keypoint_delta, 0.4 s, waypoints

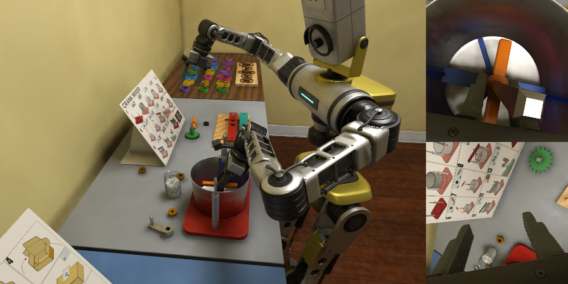R -92 406 1141, -36 93 -9, 80 36 48, 64. L 25 613 764, -45 89 5, 11 0 99, 26. Base. Camera 705, 0 52 86, 100 0 0

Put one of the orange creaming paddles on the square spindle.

R501527533510505495516502485 L500491500504501531496501468 B500500500
